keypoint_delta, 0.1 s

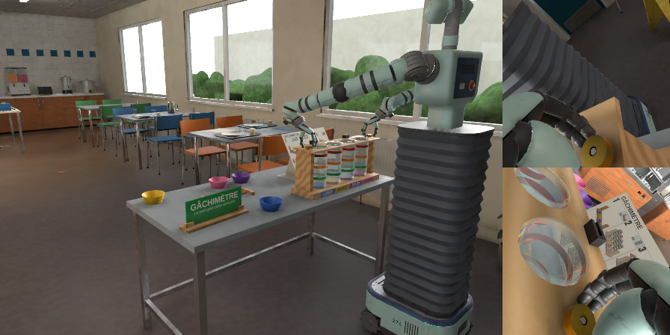R 691 359 2139, 1 100 1, -99 0 14, 36, tips 12 15 105, 18 64 105, 4 63 105. L 279 358 1808, 0 100 0, -92 1 39, 36, tips 13 -15 105, 17 -63 105, 4 -63 106. Base. Camera 621, 0 25 97, 100 1 0

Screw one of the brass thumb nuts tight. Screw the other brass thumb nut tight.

R500500503505499514496499478t500500500m500500500 L499500500501500483501500518t500500500i500500500m500500500 B500500500
